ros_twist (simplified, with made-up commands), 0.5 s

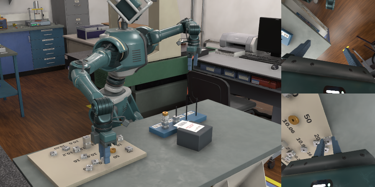R 305 -731 57, -1 0 -100, 84 -54 -1, 24. L 381 169 209, 0 0 -100, 0 100 0, 110. Base. Camera 879 -1665 678, -39 86 -32, 91 41 -1

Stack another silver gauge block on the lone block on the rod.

right_twist: {linear: {x: 0.053, y: 0.198, z: 0.098}, angular: {x: -0.02, y: 0.00, z: 0.05}}
right_gripper: {position: 0.018}
left_twist: {linear: {x: 0.000, y: 0.000, z: 0.000}, angular: {x: 0.00, y: 0.00, z: 0.00}}
left_gripper: {position: 0.110}
cmd_vel: {linear: {x: 0.000, y: 0.000}, angular: {z: 0.000}}
